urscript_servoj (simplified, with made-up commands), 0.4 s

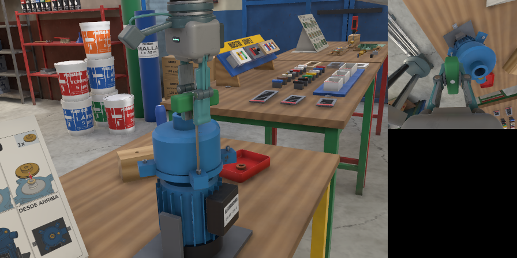R joints -18 103 153 153 -2 -102 132, 766 222 303, 2 -3 -100, 91 -42 3, 20. Torso joints 613. Base. Camera 490 680 451, 50 -81 -31, -86 -51 -5
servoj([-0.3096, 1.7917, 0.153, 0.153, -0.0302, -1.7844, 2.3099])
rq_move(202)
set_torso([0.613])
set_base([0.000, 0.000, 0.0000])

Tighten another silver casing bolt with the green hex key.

servoj([-0.3088, 1.7988, 0.156, 0.156, -0.0282, -1.8090, 2.9459])
rq_move(224)
set_base([0.000, 0.000, -0.0001])
